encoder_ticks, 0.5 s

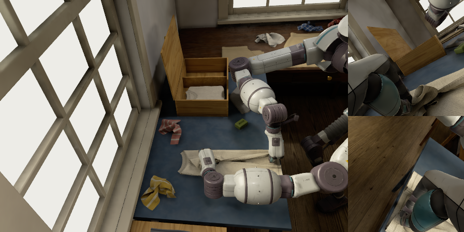R joints 110 22 -82 113 73 -81 22, 569 118 29, -14 -31 -94, 36 87 -34, 0, tips 19 49 153, 27 61 154, 6 60 154. L joints 101 25 -59 51 132 -75 -84, 897 43 47, -4 -57 -82, 6 82 -57, 0, tips 18 -45 153, 27 -60 154, 6 -61 154. Torso joints 312. Base. Camera 1153 883 1156, -12 -73 -67, -96 26 -11
3302,2302,1114,3333,2877,1122,2298,0,19,49,153,27,61,154,6,60,154,3195,2330,1372,2628,3548,1189,1093,0,18,-45,153,27,-60,154,6,-61,154,312,0,0,2048

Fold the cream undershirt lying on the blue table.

3302,2302,1115,3333,2877,1122,2298,0,24,76,142,29,43,146,7,51,150,3215,2332,1361,2624,3556,1176,1097,0,24,-74,143,29,-44,147,7,-54,150,311,0,0,2048
